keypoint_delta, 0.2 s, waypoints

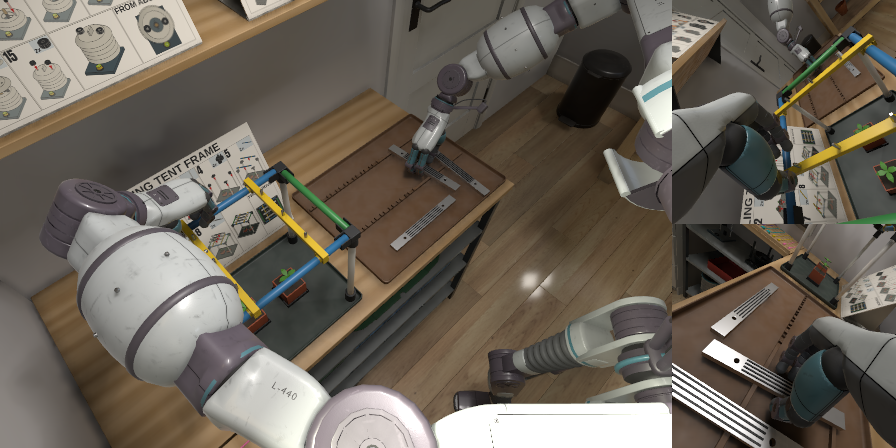R 253 970 886, 1 100 0, -68 0 -73, 38, tips 22 29 153, 34 87 154, 9 87 154. L -279 656 448, -17 96 23, -60 8 -80, 30, tips 21 -33 153, 33 -83 155, 9 -83 154. Base. Camera 1003, -1 82 57, 100 1 0

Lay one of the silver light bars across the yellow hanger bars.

R500506500503500503497500497t500500500i500501500m500500500 L500500500497500497503499504t500500500m500499500 B500500500
